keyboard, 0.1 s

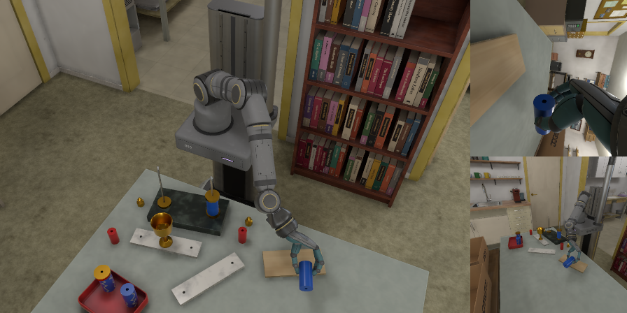R 194 1069 582, 0 70 -71, 100 -6 -6, 29, tips 13 18 104, 17 59 105, 3 60 105. Base. Camera 1954, 0 73 69, 100 0 0

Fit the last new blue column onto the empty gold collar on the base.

> a14 r7 w9 i2 e3 l3 x15
